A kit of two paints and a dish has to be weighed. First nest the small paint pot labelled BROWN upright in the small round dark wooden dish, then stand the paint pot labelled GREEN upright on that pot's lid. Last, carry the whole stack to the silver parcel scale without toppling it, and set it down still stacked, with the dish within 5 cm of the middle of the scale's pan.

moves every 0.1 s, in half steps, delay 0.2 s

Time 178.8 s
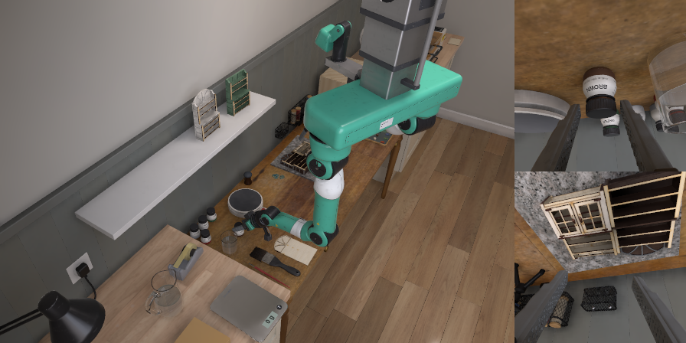C540 R553813689477587543417505444080e595740612 L471840560447572545436501423039e548775496

hold
L500500500
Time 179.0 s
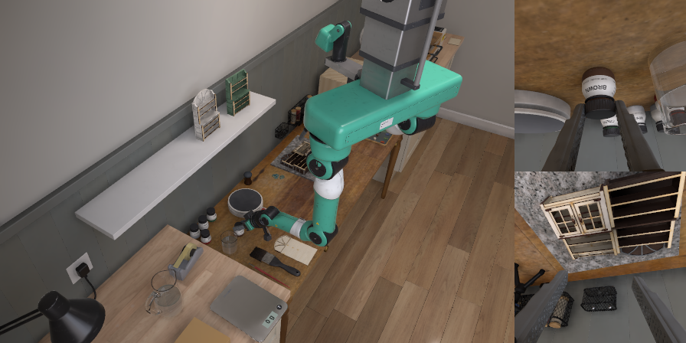C540 R553813689477587543418505444080e595740612 L471840560447572545436501423036e548775496

L500490500500500500490
L501472502
L510444507500502500500
L523424516500506500500
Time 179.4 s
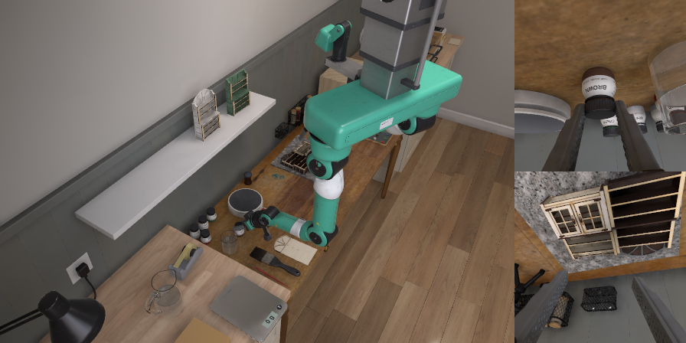C540 R553813689477587543418505444080e595740612 L471839560447572545436501423036e549775495

L551424534500516500500
L580440554500526500500
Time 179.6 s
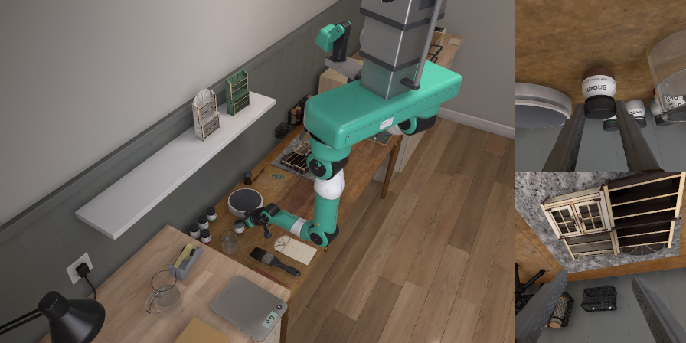C540 R553813689477587543418505444080e595740612 L472834560447572545435500424036e550775494

L612462567500536500500
L636482576500542500500
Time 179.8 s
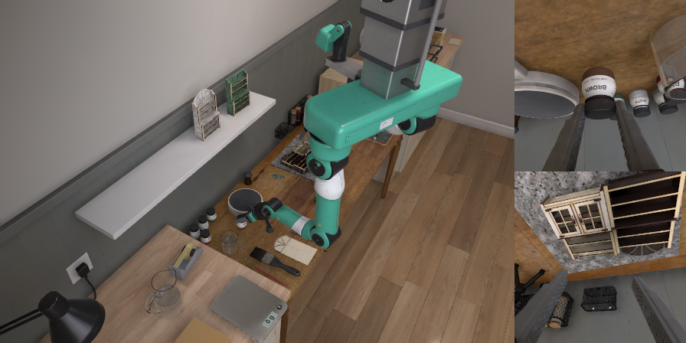C540 R553813689477587543418505444080e595740612 L477828564450572548431500427036e551775492

L652492577502548499500
L658498579502550499500
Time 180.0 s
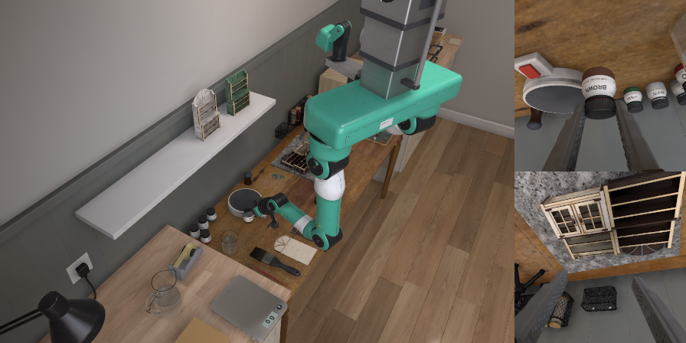C540 R553813689477587543417505444080e595740612 L486826570454572552424500435036e552775490

L660500580502552499500
L660502580501550497500
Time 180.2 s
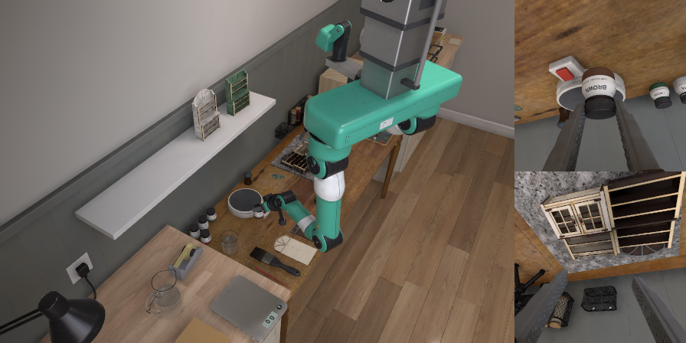C540 R553813689477587543417505444080e595740612 L498825576461572558417499445036e551774487

L662506580501550497500
L662510580501548497500
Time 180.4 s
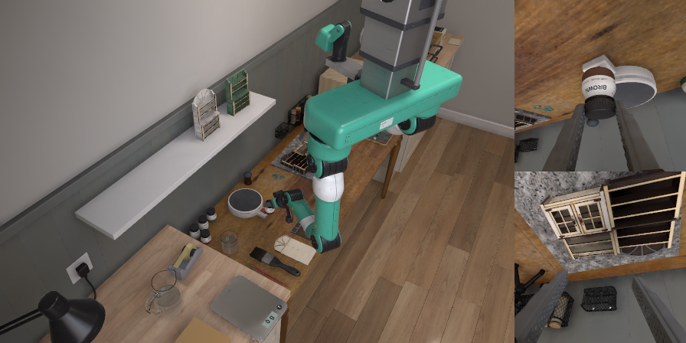C540 R553813689477587543417505444080e595740612 L510825583469572563410499456036e549774487

L660514580500548500500
L660518580500546500500
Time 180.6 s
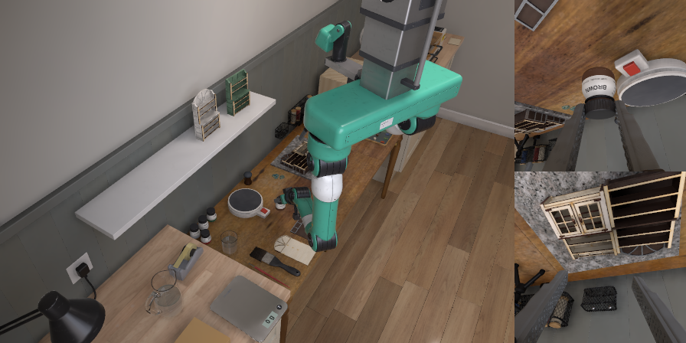C540 R553813689477587543417505444080e595740612 L523826589478572566405500468036e546775489

L660522580499542498500
L659524577501540497500
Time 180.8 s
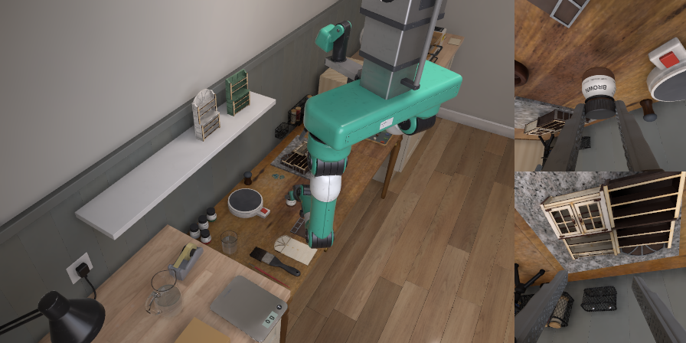C540 R553813689477587543417505444080e595740612 L535827596485572568402499480036e545775493

L648522568501534497500
L630520557499530498500
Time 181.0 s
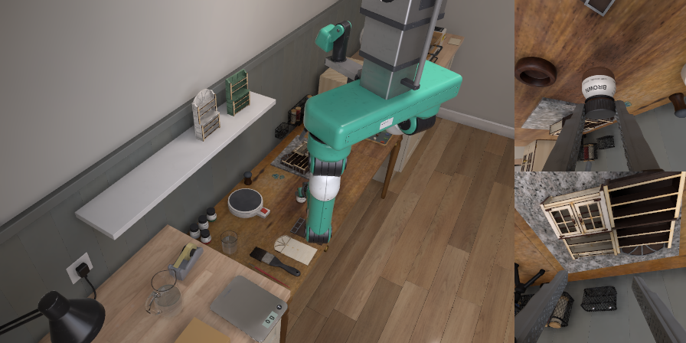C540 R553813689477587543417505444080e595740612 L547829602493572569400499490036e545775500

L600514540499522498500
L570512527
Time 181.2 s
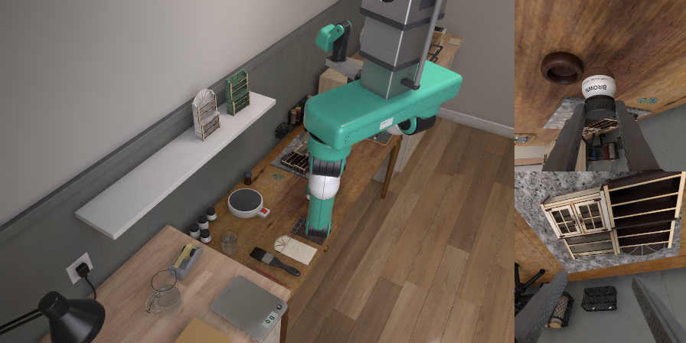C540 R553813689477587543417505444080e595740612 L558831607499572570400500499036e546775506

L540506515500508500500
hold
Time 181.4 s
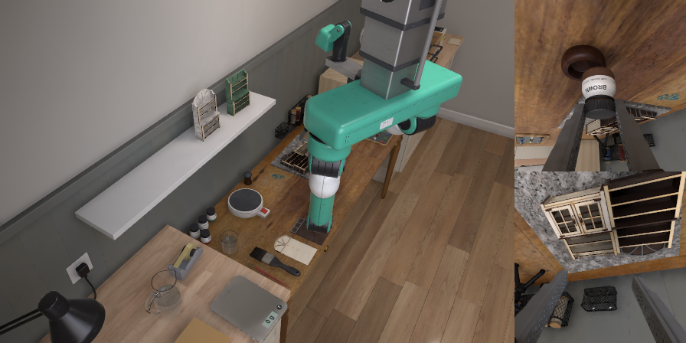C540 R553813689477587543417505444080e595740612 L564832610502572570400500503036e548775509

hold
L503500501
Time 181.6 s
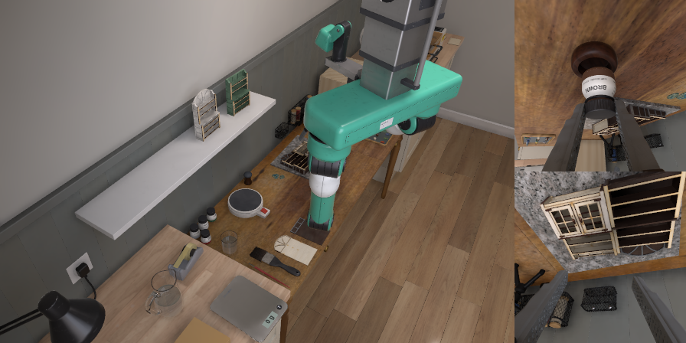C540 R553813689477587543417505444080e595740612 L566832611503572569400500505036e548774511

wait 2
L501512497500506500500
L501524497500514500500
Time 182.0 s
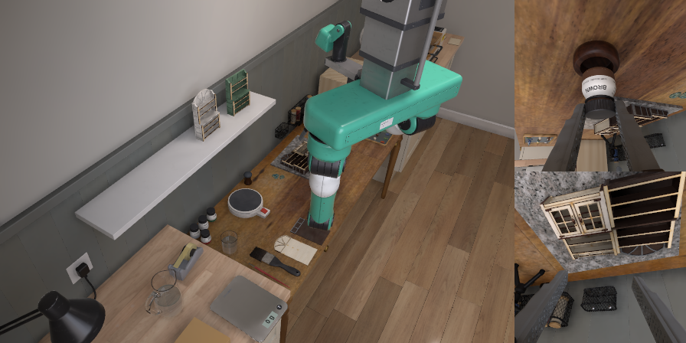C540 R553813689477587543418505444080e595740612 L567832611503572569400500505036e548774511

L501526497500520500500
L501520497502524499500
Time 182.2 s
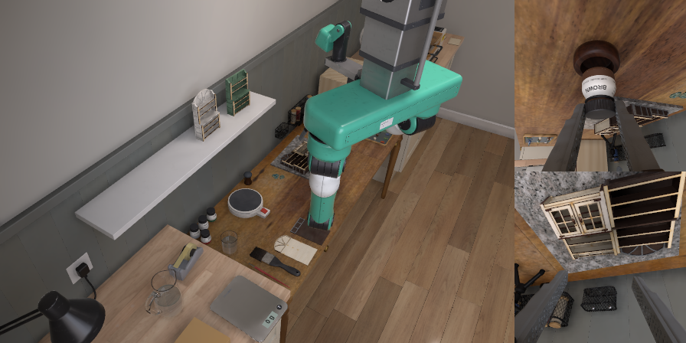C540 R553813689477587543418505444080e595740612 L567833611504572569400500506036e548774511

L502512499500526500500
L502510499500526500500
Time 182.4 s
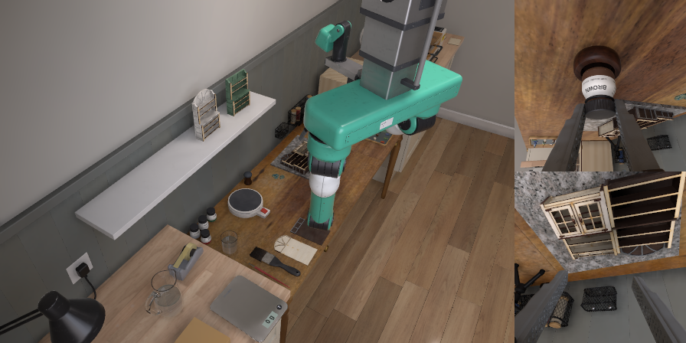C540 R553813689477587543418505444080e595740612 L567835611508572569401500512036e548774511

L502510499500526500500
L502512499500524500500
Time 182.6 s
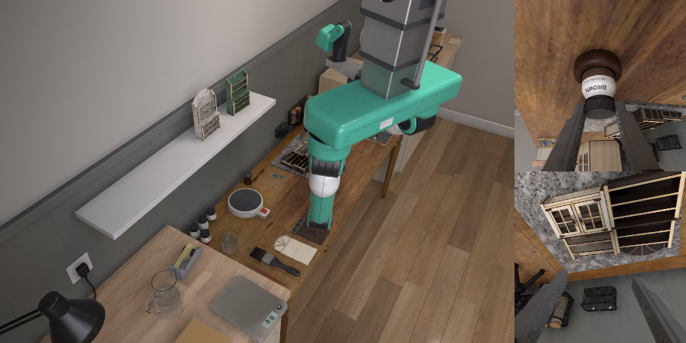C540 R553813689477587543418505444080e595740612 L567836611513572568402500519036e547774511

L500512500500518500500
L500512500
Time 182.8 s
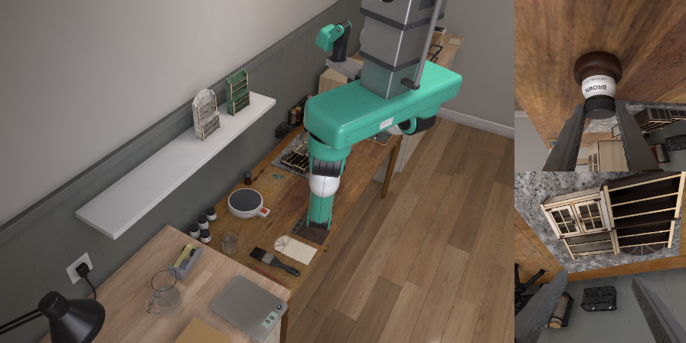C540 R553813689477587543418505444080e595740612 L567837611518572567404500526036e547774512

hold
L500504500500502500500
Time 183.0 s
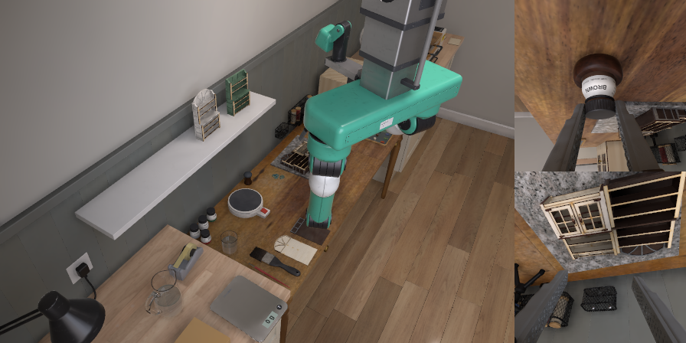C540 R553813689477587543418505444080e595740612 L567838611522572566405500531036e546774512

hold
hold
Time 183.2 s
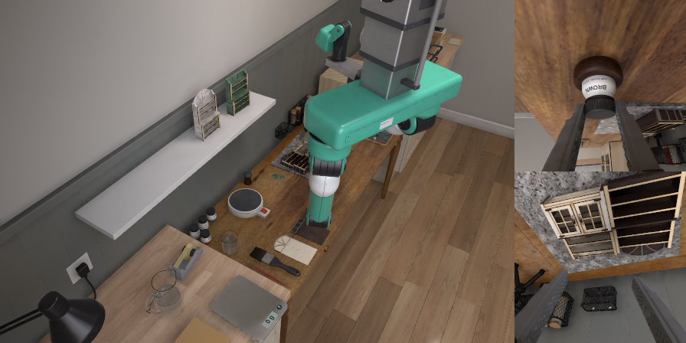C540 R553813689477587543418505444080e595740612 L567839611522572566405500532036e546774513

hold
hold
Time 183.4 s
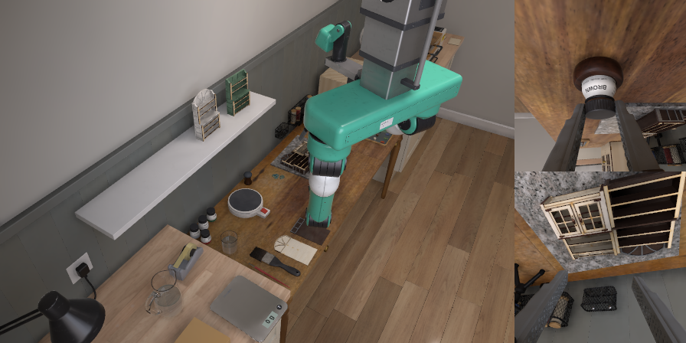C540 R553813689477587543418505444080e595740612 L567839611523572566405500533036e546774513

L500502500500500500513
hold
hold
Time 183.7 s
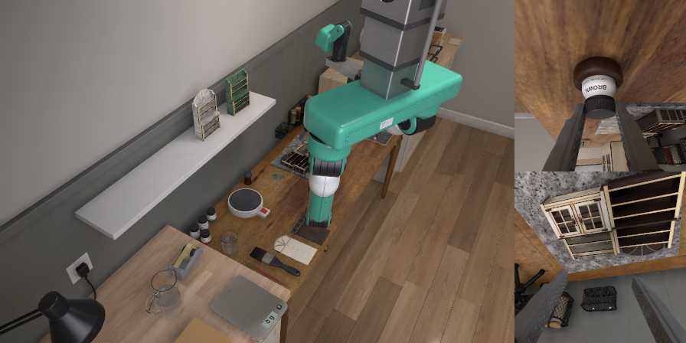C540 R553813689477587543418505444080e595740612 L567839611523572566405500533036e546774513

hold
L499492498
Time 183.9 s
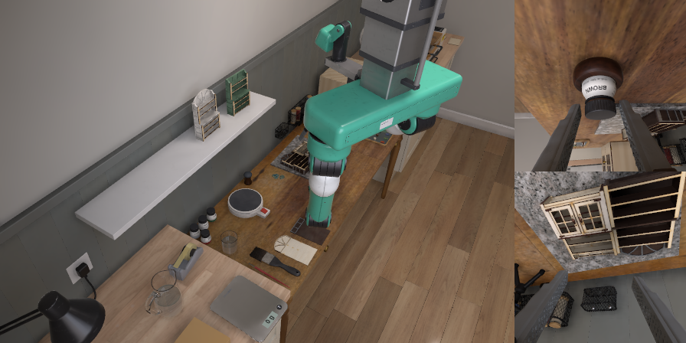C540 R553813689477587543418505444080e595740612 L567839611523572566405500533049e546774513

L498480496
L492458493500498500500
L480436489500496500500
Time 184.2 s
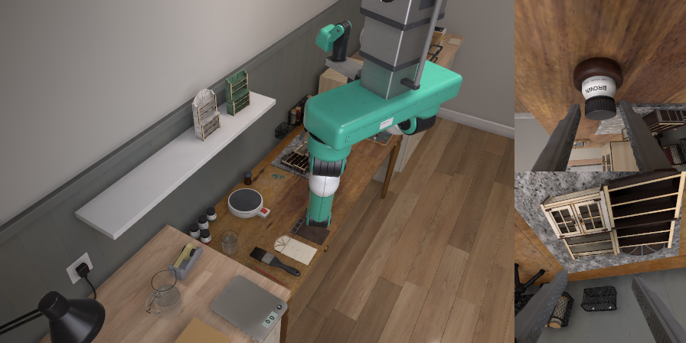C540 R553813689477587543418505444080e595740612 L567839611523572566405500533049e546774512

L451430485500488500500
L417442483502478499500
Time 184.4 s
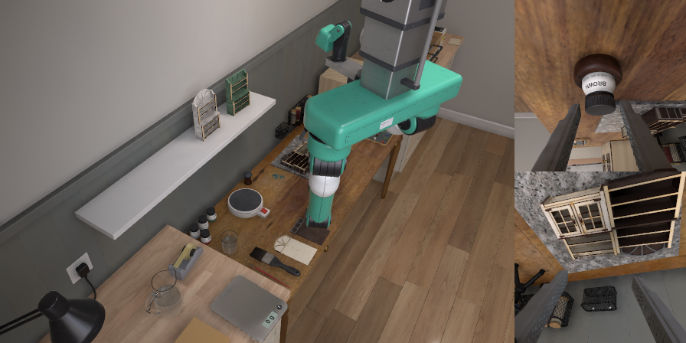C540 R553813689477587543418505444080e595740612 L567835610522572566405500532049e546775510

L382462477502466499500
L355480472502456499500
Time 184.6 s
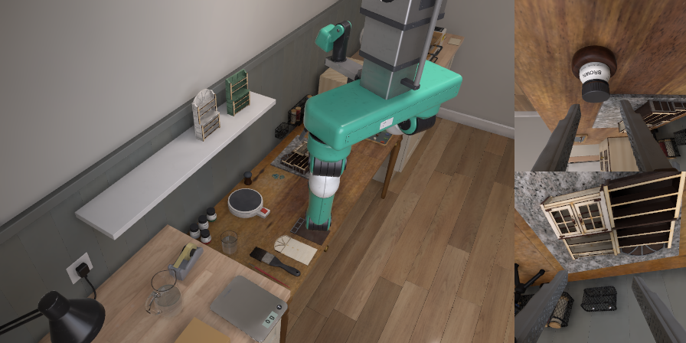C540 R553813689477587543418505444080e595740612 L563829609521572567404500530049e545775507

L337488467500450500500
L329496462500446500500
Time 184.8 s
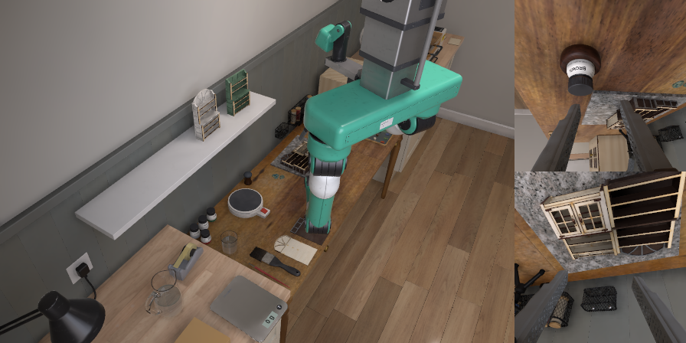C540 R553813689477587543418505444080e595740612 L554826607515571569402500521049e545775503

L325498459501446502500
L324500458501444502500
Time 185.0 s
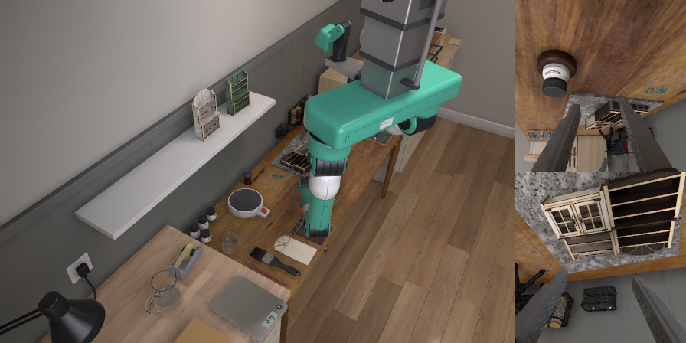C540 R553813689477587543418505444080e595740612 L541826604506571570400501507049e544775500

L325500455501444502500
L325502455501442502500
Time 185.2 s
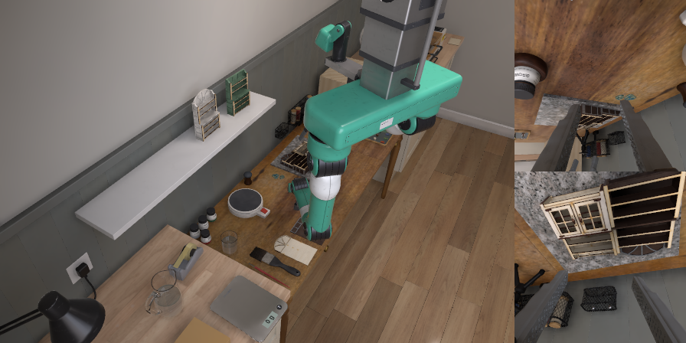C540 R553813689476587543418505444080e595740612 L528825601496571570400501493049e545775498

L324504453501444502500
L324506453501444502500
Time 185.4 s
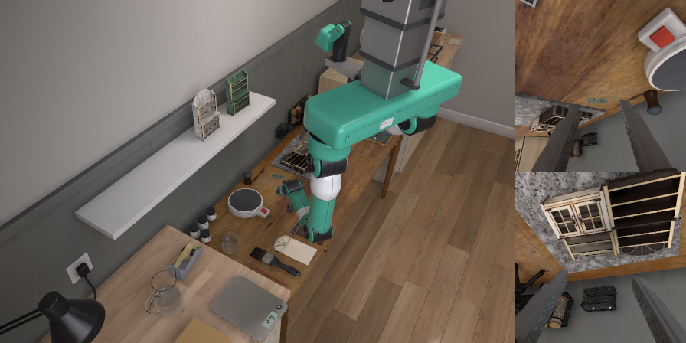C540 R553813689476587543418505444080e595740612 L514825597485571569402501478049e545775498

L324506453501446502500
L325508455501446502500
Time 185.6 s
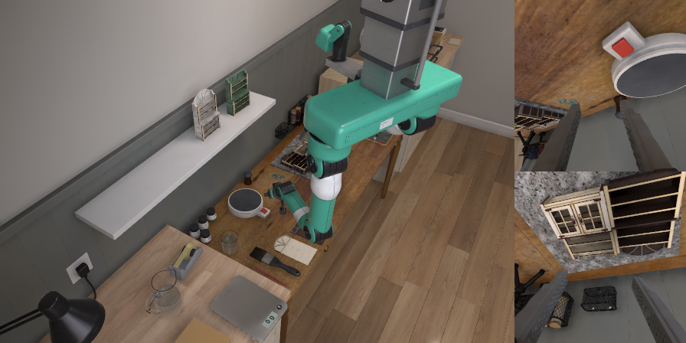C540 R553813689477587543418505444080e595740612 L501826593475571566407501464049e544775499

L324512453501448502500
L326514452501450502500
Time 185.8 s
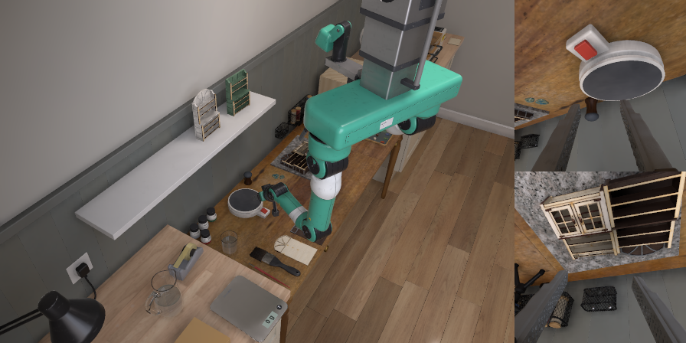C540 R553813689476587543418505444080e595740612 L487826589466570562413501451049e542775502

L337516452499454503500
L355514452499460503500
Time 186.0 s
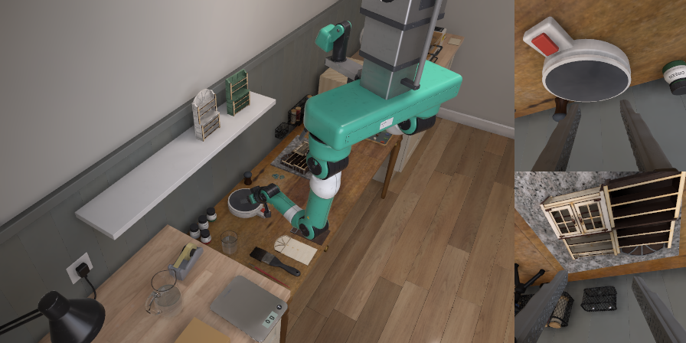C540 R553813689476587543418505444080e595740612 L473827586458570557420501440049e538775506

L384512459499468503500
L414508467499478503500
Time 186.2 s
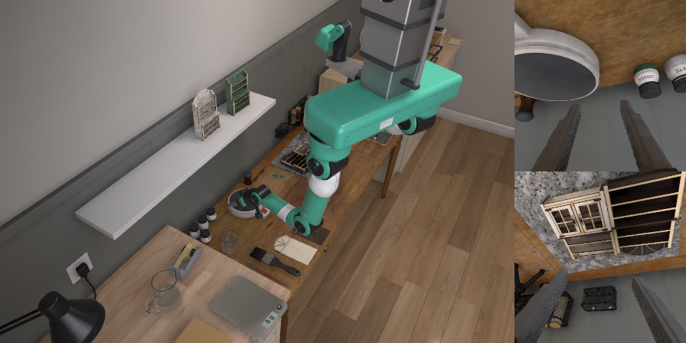C540 R553813689476587543418505444080e595740612 L461828582451570552428501430049e533774509

L446506479501486502500
L473504488
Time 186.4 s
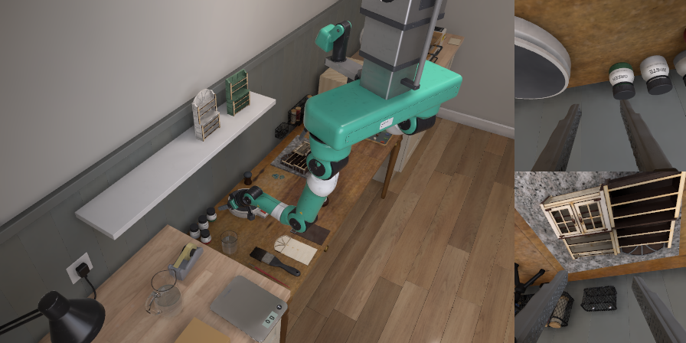C540 R553813689476587543418505444080e595740612 L451829578446570547434501425049e530773511

hold
hold
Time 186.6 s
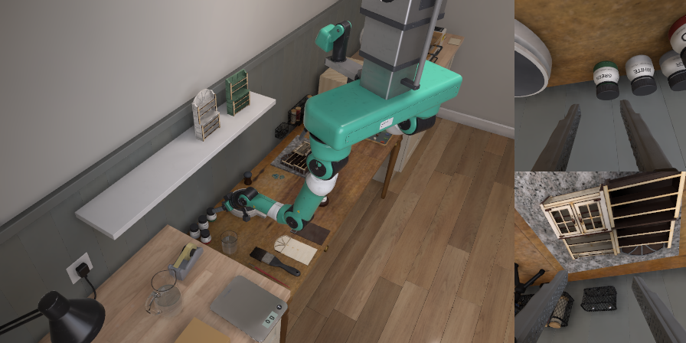C540 R553813689477587543418505444080e595740612 L447830576444569546437501422049e528773511

hold
hold
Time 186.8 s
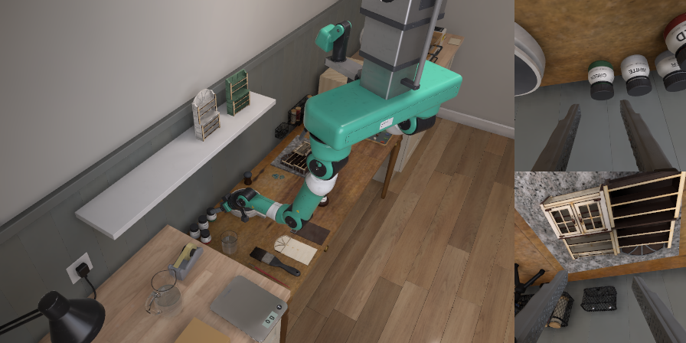C540 R553813689477587543418505444080e595740612 L447830576444569545438501422049e528773512

L497506503
L490512507498500501500
L481524515
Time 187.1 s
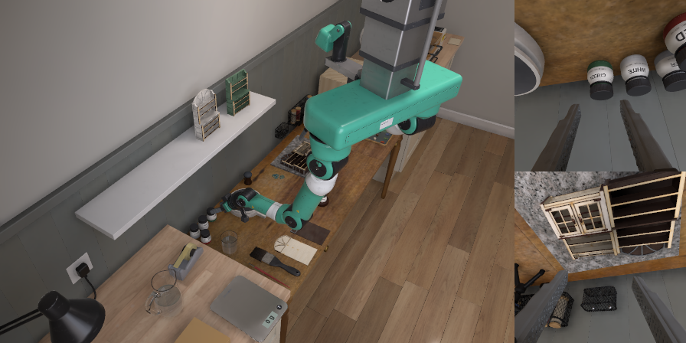C540 R553813689477587543418505444080e595740612 L447830576444569545438501422049e528772512

L471536522
L466546527
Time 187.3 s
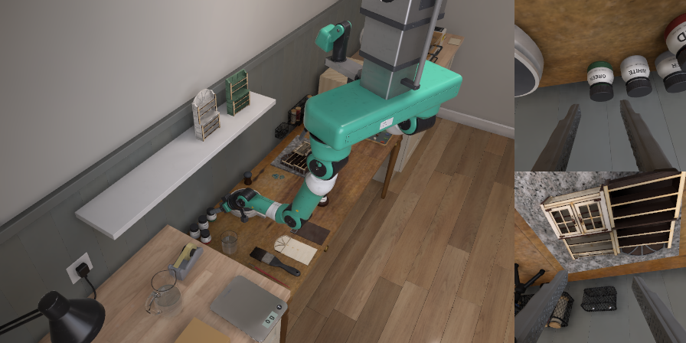C540 R553813689477587543418505444080e595740612 L445831577444569545438500422049e526772513

L465548525
L470538520
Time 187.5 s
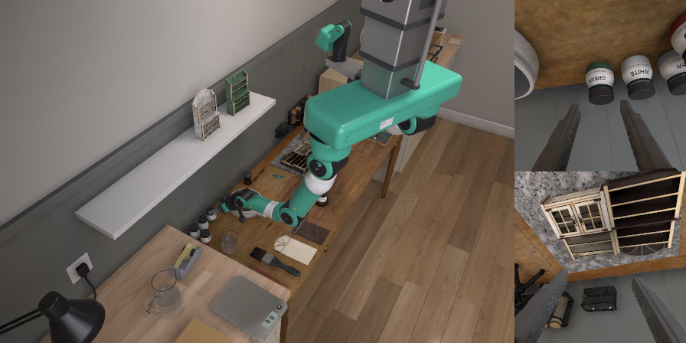C540 R553813689477587543417505444080e595740612 L443835579443569545438500422049e522770516

L478526514499500498481
L488514508
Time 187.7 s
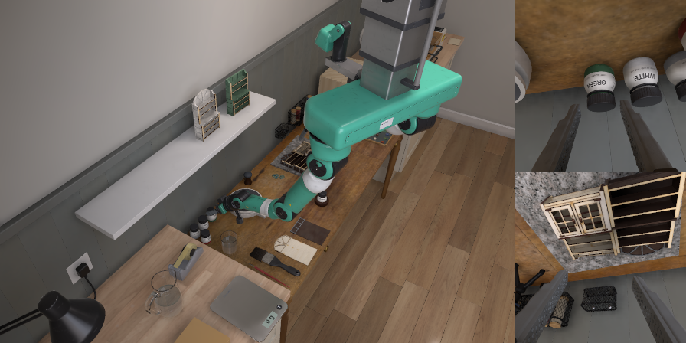C540 R553813689477587543417505444080e595740612 L440839581443569545438500422049e518767520

hold
L500504500500500500500
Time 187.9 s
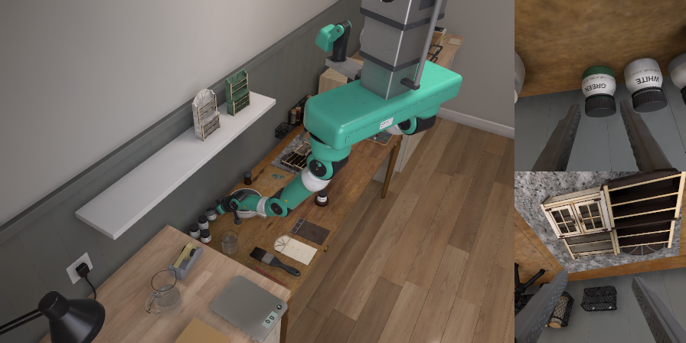C540 R553813689477587543417505444080e595740612 L438840582444570545438500422048e515765522

L500502500
hold
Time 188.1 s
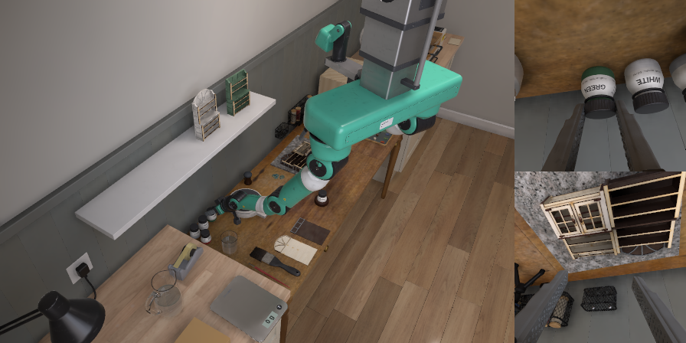C540 R553813689477587543418505444080e595740612 L438840582444570545438500422036e514765522

L500500500
L502488499500500500490
L504470498
L504438498
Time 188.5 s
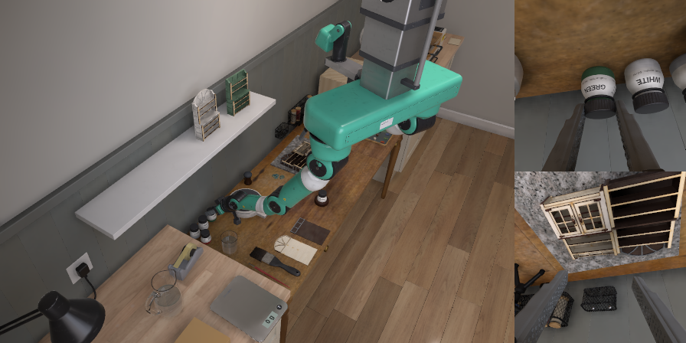C540 R553813689477587543418505444080e595740612 L438840582444570545438500422036e514765522

L510412498
L528404503500504500500
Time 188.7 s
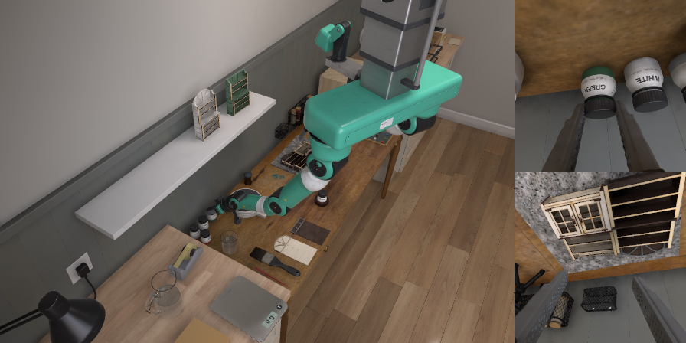C540 R553813689477587543418505444080e595740612 L439838582444570545438500422036e517767520

L552414513500510500500
L591440526500518500500
